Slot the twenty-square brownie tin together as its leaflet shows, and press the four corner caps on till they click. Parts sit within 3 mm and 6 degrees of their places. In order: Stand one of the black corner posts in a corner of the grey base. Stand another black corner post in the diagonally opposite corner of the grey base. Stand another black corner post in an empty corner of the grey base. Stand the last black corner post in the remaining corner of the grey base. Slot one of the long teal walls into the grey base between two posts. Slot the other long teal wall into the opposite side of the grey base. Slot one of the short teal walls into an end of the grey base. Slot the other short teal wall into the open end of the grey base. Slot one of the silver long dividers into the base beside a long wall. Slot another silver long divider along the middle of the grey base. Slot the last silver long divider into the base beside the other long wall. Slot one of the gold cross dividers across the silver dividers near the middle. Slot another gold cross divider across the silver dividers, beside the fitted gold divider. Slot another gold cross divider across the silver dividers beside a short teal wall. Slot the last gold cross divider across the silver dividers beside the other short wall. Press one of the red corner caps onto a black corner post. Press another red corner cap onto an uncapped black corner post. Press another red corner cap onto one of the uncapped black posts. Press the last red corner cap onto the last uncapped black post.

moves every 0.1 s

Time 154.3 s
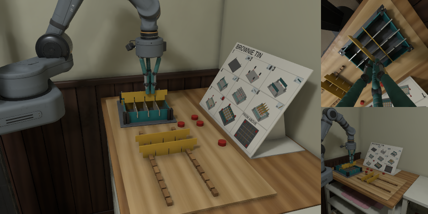C523 R491590492499600500481500598007e444481485

hold
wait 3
R500501501
R501502501
R501503500
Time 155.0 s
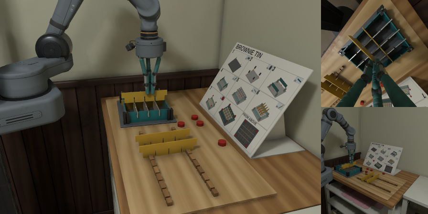C523 R491590492499600500481500598007e444482485

R500504500
R500505500
R500505500
hold
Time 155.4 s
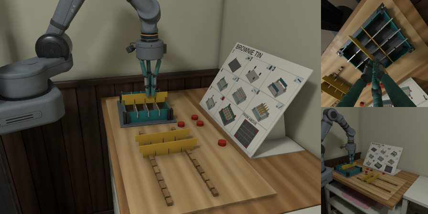C523 R491592492499600500481500598007e445482485

hold
hold
R500500500
R500501500
R500505500
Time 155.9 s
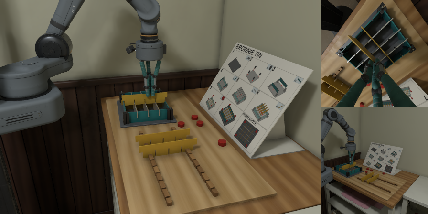C523 R491593492499600500481500598007e445482485

R500509500
R500514500
R500517500
R500516500
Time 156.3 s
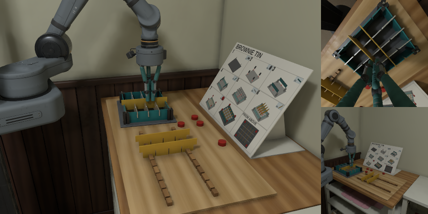C523 R491598492499600500481500598007e449485486

R500511500
R500505500
hold
hold
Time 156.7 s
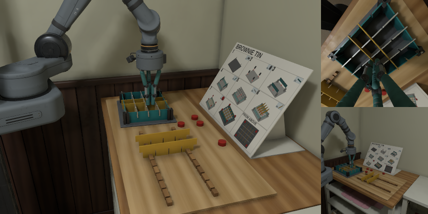C523 R491602492499600500481500598007e450486486

R500501500500500501510
R500501500500500501504
hold
hold
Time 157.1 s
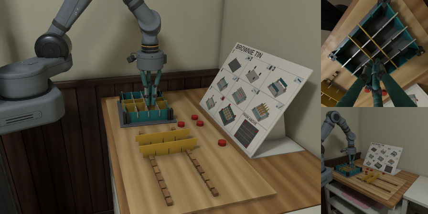C523 R491602492499600500481500598011e451486486

R500497500
R500491500
R501483498
R501475493
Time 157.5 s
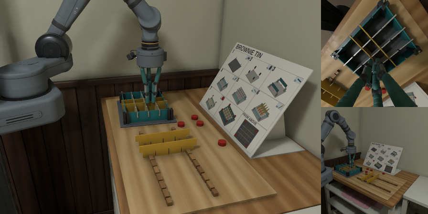C523 R491598492499600500480500598011e449484486

R504477482500500500513
R510487469
R514496457500499500500
R515500452
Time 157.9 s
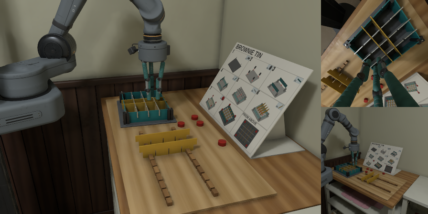C523 R494591482499600500480500598022e448481479

R514500451500499500500
R514500452500499500500
R514500452500499500500
R514500451499498500500
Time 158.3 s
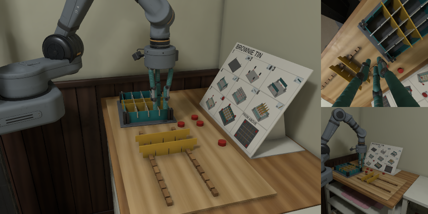C523 R501591458499600501478499598024e455482467

R514500451
R514500452
R515500451500499499500
R515500451
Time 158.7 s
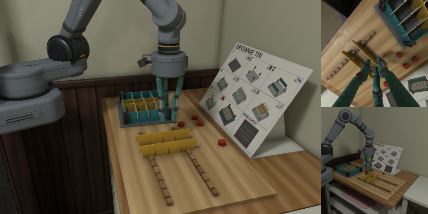C523 R507591437499600500476499597024e462484455

R513503456500499500500
R510509465499499500500e515512479
R507513477e511512487
R503514491
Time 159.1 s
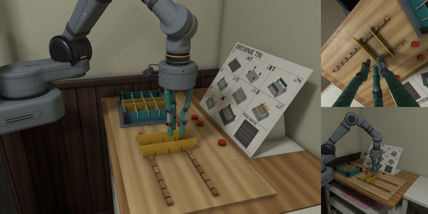C523 R512594422499600501475499597024e469489445

R501511498
hold
hold
hold
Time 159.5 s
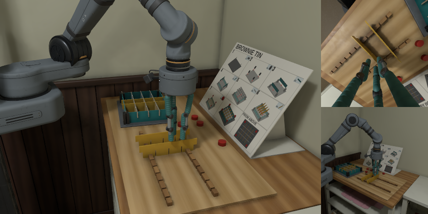C523 R512597420499600500475500597024e470490444

hold
hold
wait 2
R500506500
R500511500
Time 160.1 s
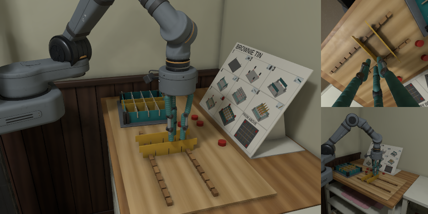C523 R512598421499600500475500597024e470490444

R501513500
R501511500500500500475
R500507500
R500503500
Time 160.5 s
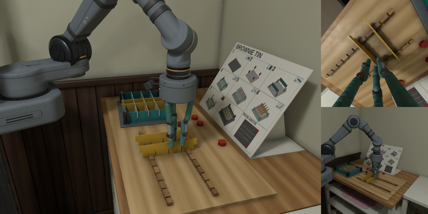C523 R512603421499600500475500597020e472492443

hold
hold
hold
R500494500
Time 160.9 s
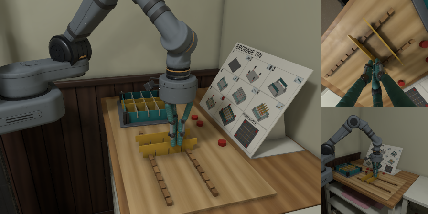C523 R512603421499600500475500597008e472493443

R500487500
R500478499
R499471501
R498467505
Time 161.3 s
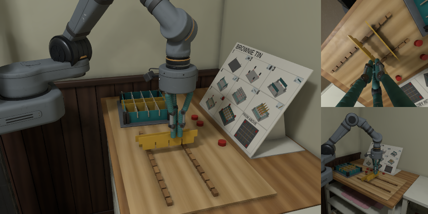C523 R512594421500600500475500597007e468488445

R496469511
R492481525
R488493538500501500500
R486499546500502500500
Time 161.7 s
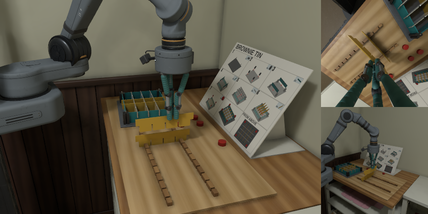C523 R509585431500600500476500597007e461483453

R485499548
R485500548500501501500
R485500548
R484500549501502501500
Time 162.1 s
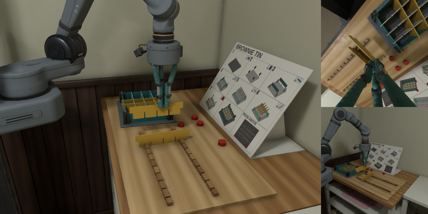C523 R502585452500600499477501597007e453480465

R485500549
R485500548500501500500
R486500546500501500500
R487503541
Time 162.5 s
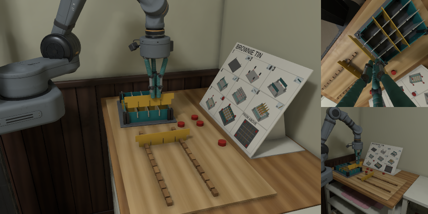C523 R496585473500600499480501598007e446479476

R490506533501501500500
R494510518
R497511506
R500507501
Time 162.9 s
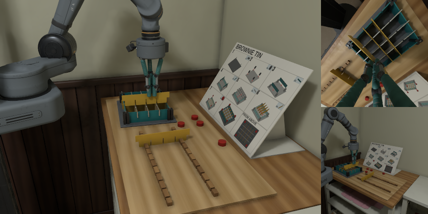C523 R493589482500600499481501598007e445480480

hold
R500500500
hold
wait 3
R500501500500500501500
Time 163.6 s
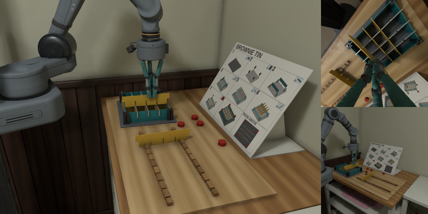C523 R493590482500600500481500598007e446480480

R500502500
R501503500500500501500
R501504500
R500505500
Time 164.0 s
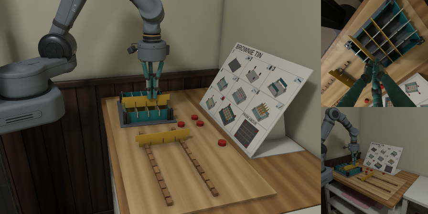C523 R493591482498600500481500598007e448481480

R499505500
hold
R500501500
hold
hold
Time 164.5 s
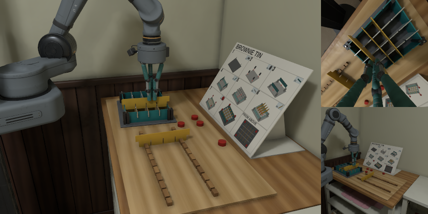C523 R493593482498600500481500598007e448481480

R500504500
R500509500
R500515500
R500518500
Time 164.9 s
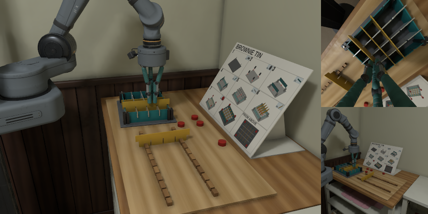C523 R493597482498600500481500598007e450483480

R500515500
R500511500
R500505500
hold
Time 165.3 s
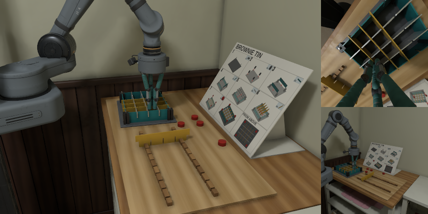C523 R493602482498600500481500598007e453485480

R500500500
hold
R500500500500500500510
R500500500500500500504
hold
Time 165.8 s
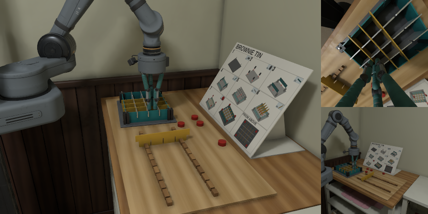C523 R493602482498600500481500598011e453485480

hold
hold
R500495500
R500488500
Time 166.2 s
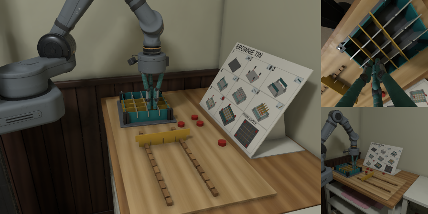C523 R493601482498600500481500598011e453484480

R501479497
R503475491500499500514
R507481478
R511491466500499500500e505500484
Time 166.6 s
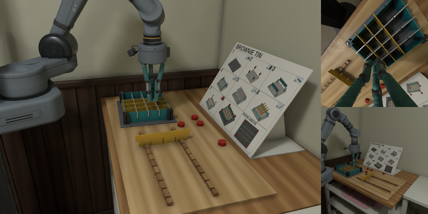C523 R494592478499600500480500598017e449481478

R514498457500499500500e511503480
R515500454500498500500e515504477
R515500453
R515500453500498500500
